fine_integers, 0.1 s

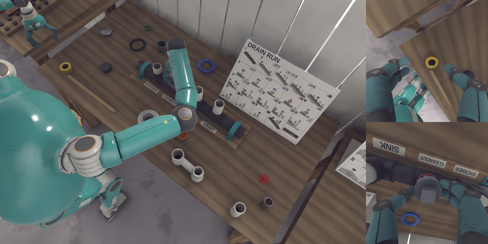R 596 -166 104, -1 1 -100, -34 94 1, 46, tips 0 -31 144, 12 32 146, -12 33 146. L 362 437 164, 0 -1 -100, 87 -50 1, 71, tips 0 45 145, 12 -44 146, -12 -44 147. Base. Camera 55 -629 1101, 36 28 -89, 62 -78 1
59634,-16590,10383,5345,-30907,-185,4620,0,-3085,14442,1151,3151,14626,-1152,3340,14643,36199,43718,16369,27116,15736,-11,7131,0,4450,14508,1152,-4388,14630,-1152,-4395,14654,0,0,0

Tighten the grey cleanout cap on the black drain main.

59921,-16621,10383,-1882,-31337,-198,3123,0,-564,13571,1151,1022,14103,-1151,938,14040,36275,43727,16322,27119,15740,-25,7183,0,4480,14509,1152,-4421,14622,-1152,-4425,14652,14,-2,1
